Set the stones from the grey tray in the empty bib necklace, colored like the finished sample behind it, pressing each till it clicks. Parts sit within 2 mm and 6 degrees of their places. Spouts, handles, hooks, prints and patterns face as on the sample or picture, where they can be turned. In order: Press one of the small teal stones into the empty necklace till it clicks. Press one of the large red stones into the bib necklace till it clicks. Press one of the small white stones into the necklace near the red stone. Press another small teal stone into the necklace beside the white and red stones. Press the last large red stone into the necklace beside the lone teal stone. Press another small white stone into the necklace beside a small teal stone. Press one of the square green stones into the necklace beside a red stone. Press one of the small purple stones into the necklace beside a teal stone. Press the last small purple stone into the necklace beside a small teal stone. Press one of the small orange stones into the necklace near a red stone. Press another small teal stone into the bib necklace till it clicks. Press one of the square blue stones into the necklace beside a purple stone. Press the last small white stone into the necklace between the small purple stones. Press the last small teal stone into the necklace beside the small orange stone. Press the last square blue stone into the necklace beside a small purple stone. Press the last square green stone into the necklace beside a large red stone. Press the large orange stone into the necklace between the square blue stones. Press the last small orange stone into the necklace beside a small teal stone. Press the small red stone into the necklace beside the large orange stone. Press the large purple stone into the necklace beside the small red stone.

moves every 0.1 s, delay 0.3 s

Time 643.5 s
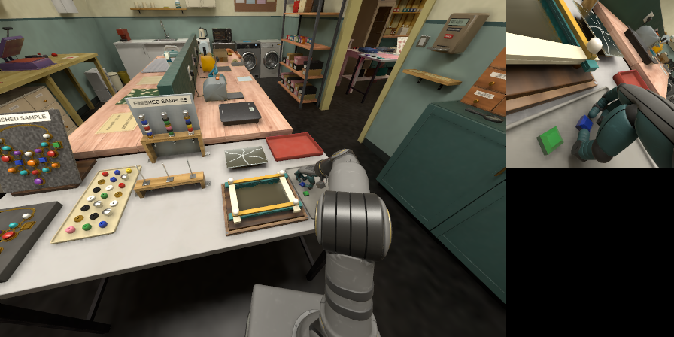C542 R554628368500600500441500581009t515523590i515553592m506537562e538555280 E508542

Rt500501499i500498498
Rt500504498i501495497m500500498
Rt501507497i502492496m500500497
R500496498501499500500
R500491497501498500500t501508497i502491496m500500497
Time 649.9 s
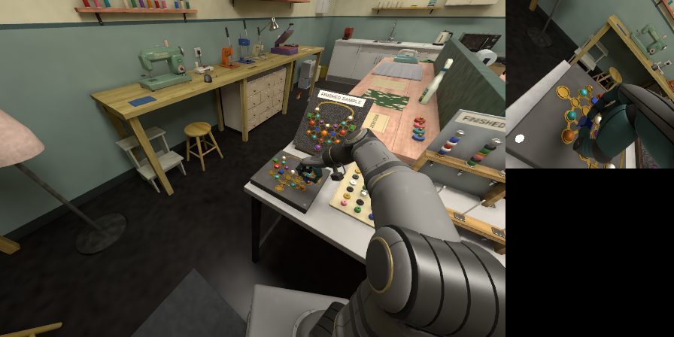C542 R549607357500600500426500568007t515525591i515551592m506538553e542550268 E508542

R499514510501496500500
R499509504500497500500
R500504500500498500500
R500502499
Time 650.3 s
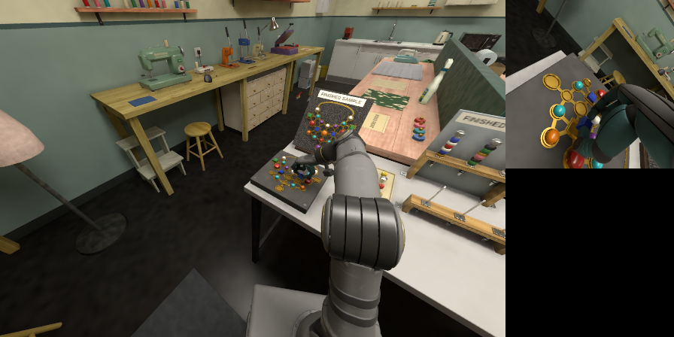C542 R548615366500600500422500563007t515525591i515551592m506538553e538555280 E508542

hold
hold
hold
hold
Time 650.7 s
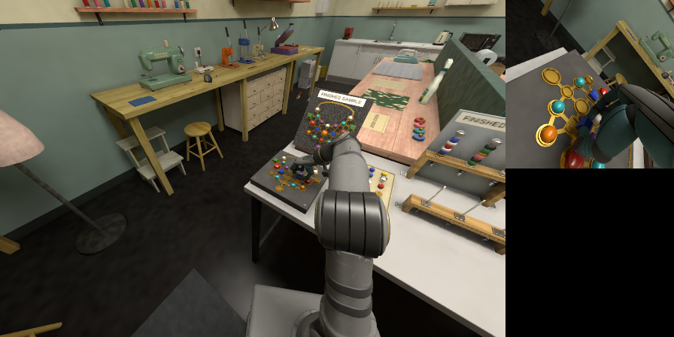C542 R548617367500600500420500561007t515525591i515551592m506538553e538556281 E508542

hold
R499499497
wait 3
R499506498500497500500t501511495i502489494
R498511498500494500500t502518491i504483489m500500501
R499513498t503522487i505480485
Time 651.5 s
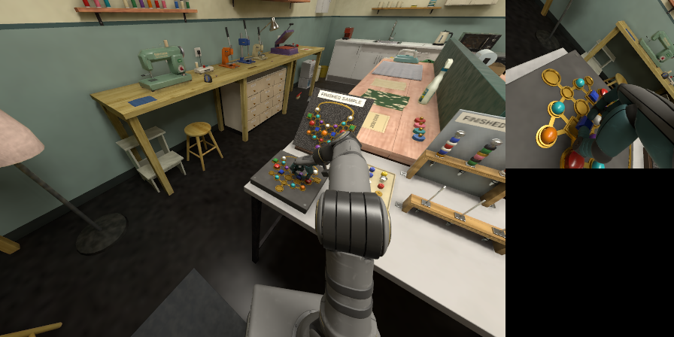C542 R548616367500600500420500561007t515525591i515551592m506538553e538555281 E508542

R499510498t502522487
R500508498t502523486i505479485m500500499
R500508498
R500511498
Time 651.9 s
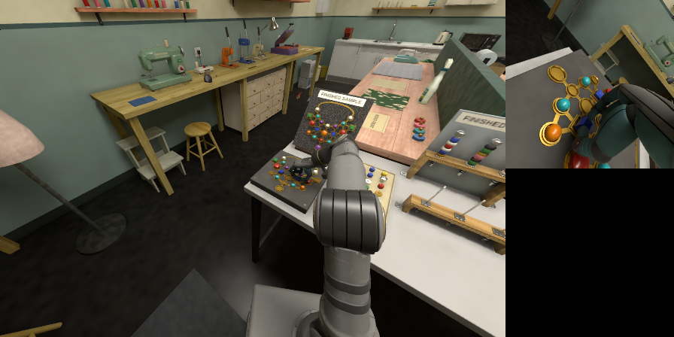C542 R547620367500600500417500556007t516525591i515550592m506538554e538557283 E508542

R500515498
R500515498
R500515498
hold
